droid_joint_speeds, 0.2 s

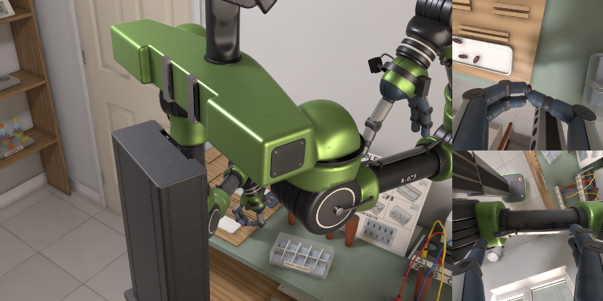R joints 4 80 131 3 109 -2, 244 -237 1645, 0 0 -100, 100 0 0, 126, tips 0 -75 146, 12 74 147, -12 74 147. L joints 36 -5 93 28 -96 81, 368 397 928, -12 17 -98, 41 -89 -20, 0, tips 0 8 128, 12 -9 131, -12 -9 131. Torso joints 842. Base. Camera -432 -760 2128, 45 72 -54, 85 -53 0

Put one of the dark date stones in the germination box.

[0.00, -0.01, -0.01, 0.00, 0.01, 0.00, 0.00, 0.000, 0.000, 0.000, 0.000, 0.000, 0.000, 0.000, 0.000, 0.000, -1.10, 0.18, -0.16, -0.55, 0.54, 1.32, 1.00, 0.000, 0.000, 0.000, 0.000, 0.005, -0.005, 0.000, 0.000, 0.000, 0.000, 0.000, 0.000, 0.00]
